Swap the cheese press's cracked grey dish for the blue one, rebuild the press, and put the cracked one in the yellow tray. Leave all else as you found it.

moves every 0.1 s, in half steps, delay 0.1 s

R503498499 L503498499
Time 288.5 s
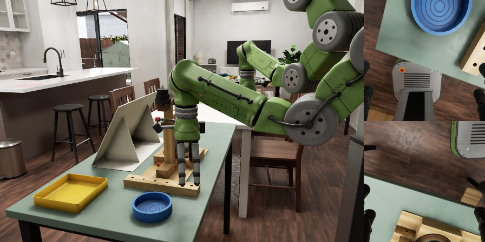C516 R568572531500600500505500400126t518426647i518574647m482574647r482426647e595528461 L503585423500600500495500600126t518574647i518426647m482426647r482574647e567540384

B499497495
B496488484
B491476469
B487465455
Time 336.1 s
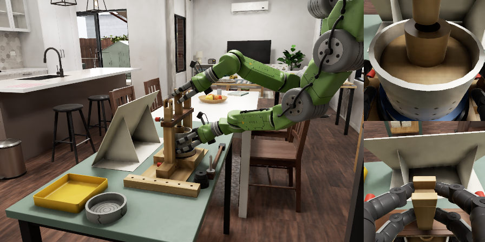C516 R497552522421554529534500594017t518484646i518517646m482517646r482484646e621537506 L502600520416544532535500594126t519571646i518429647m482429647r482571646e589544437

R503522499 L566496474
R503530499 L563496475
R503530499 L550496481
R503528499 L538500485
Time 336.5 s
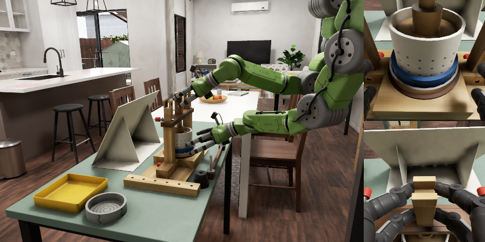C516 R498558521422554530534498594017t518484646i518517646m482517646r482484646e623539506 L517599514416544532535500594126t519571646i518429647m482429647r482571646e597546425

R501514498 L521498491
R501504498 L508498497
hold
hold
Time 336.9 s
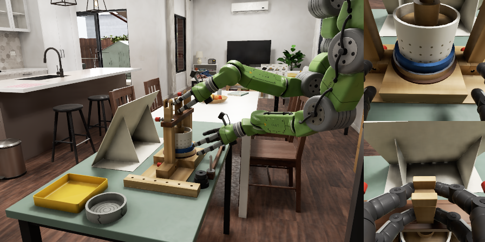C516 R497561521421554530534498594017t518484646i518517646m482517646r482484646e623539506 L521599513416543532535500594126t519571646i518429647m482429647r482571646e598546424

Rt500519492i500471485m500472487r500527487 L509498505505486491500t500497500i500502500m500503500r500497500
R507494498t500507498i500489496m500490497r500510497 L514500514510474480500t500491500i500508500m500509500r500491500
R522484493t500499500i500501500m500501500r500499500 L516500519513466473500t500488500i500511500m500512500r500488500
R534474490i500501500 L518502520514462469500t500490500i500511500m500512500r500488500
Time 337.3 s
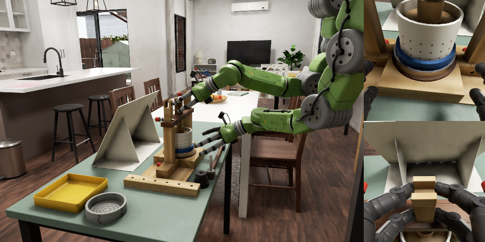C516 R498560521421554530534498594019t518483647i518518646m482518647r482482647e624539506 L523599514417550524523492597114t519564647i518435647m482436647r482564647e596545431

R538462495497500492500t500499500i500501500m500501500r500499500 L520500521515460467500t500494500i500511500m500511500r500488500
R532450510492502482500t500498500i500501500m500502500r500499500 L523500519515458467500t500495500i500511500m500512500r500488500
R516442536486504469500t500494500i500505500m500505500r500495500 L521500519515458467500t500495500i500511500m500512500r500488500
R501434558482504459500t500492499i500507500m500507500r500492500 L516502519515460467500t500494500i500511500m500512500r500488500
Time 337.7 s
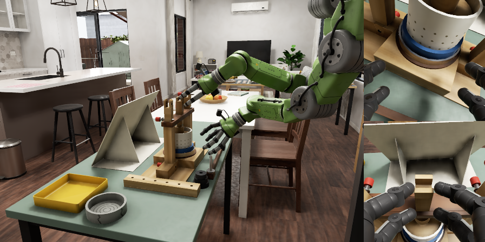C516 R506552522427562528535499594024t518480647i518520646m482520647r482481647e622535507 L527600518426567506489479597090t519555647i518449647m482451647r482549646e593540444

R489436568476502452500m500506500 L514502518515460467500t500492500i500511500m500512500r500488500
R484444569472500451500t500497500 L516502519515460467500t500491500i500511500m500512500r500488500
R479458567469496452500 L516502519515460467500t500491500i500512500m500512500r500488500
R476476562466494455500 L517500517515460467500t500491500i500512500m500511500r500490500
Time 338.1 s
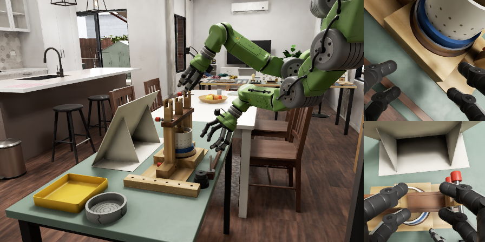C516 R503540537453587515536504593037t518473647i518526646m482526647r482474647e597518515 L531602523445583495455475586067t519545647i518462647m482465647r482534647e588535455

R471492558464494460500 L518500515514460469500t500490500i500506500m500505500r500495500
R467506552464494465500 L518502515514462469500t500488500i500506500m500504500r500497500
R468516543467494470500 L518502515514462469500t500492500i500502500m500501500r500499500
R471520536469494475500 L516502515515460467500t500495498i500513497m500511497r500489497
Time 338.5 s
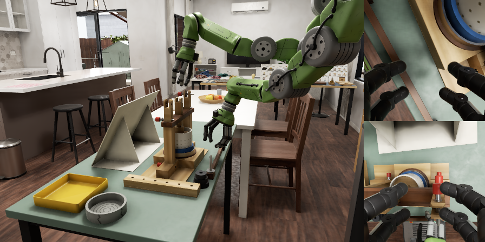C516 R497540549481597487534518592038t518473647i518527646m482527647r482473647e576498530 L535603527468594491426481565044t519531647i518471647m482473647r482527647e582529462

R484512520482496485500 L517500513517460468500t500498500i500502500m500501500r500499500
R496502505495498496500 L517500513516460470500t500497500i500504499m500504500r500497500
L516500508515468473500t500488498i500513496m500513496r500487496
L513500505510476480500t500498500i500497500m500497500r500503500
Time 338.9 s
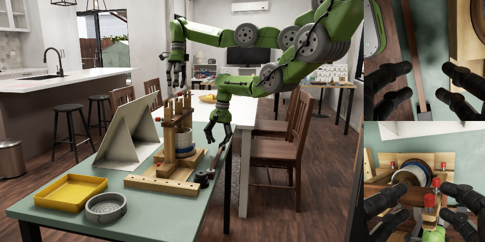C516 R494543553492597475534526591038t518473647i518527646m482527647r482473647e570492536 L539604531493600496408494538033t519527646i518478646m482478646r482522646e577526464

L507498503506486490500t500502501r500507502
hold
L501500498501500498500i500496501r500504501
hold
